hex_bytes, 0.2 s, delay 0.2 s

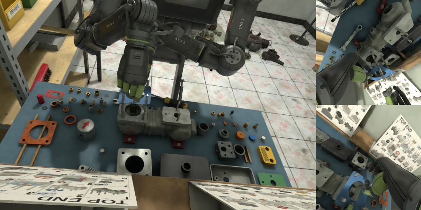R 15 436 419, 0 100 2, 0 2 -100, 16, tips 17 25 106, 17 69 108, 6 43 74, -10 40 66, -21 39 59. L 15 489 509, -26 0 -96, 2 -100 0, 0, tips 15 -40 124, 17 -51 126, 7 -44 65, -10 -42 58, -22 -41 52. Base. Camera 662, 13 74 66, 98 -18 0

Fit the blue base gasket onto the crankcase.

800800800800800800D588008008008008008008008008008008008008008008007F97247FF800800800FFF800800800800800800800800800800800800800800800800800800
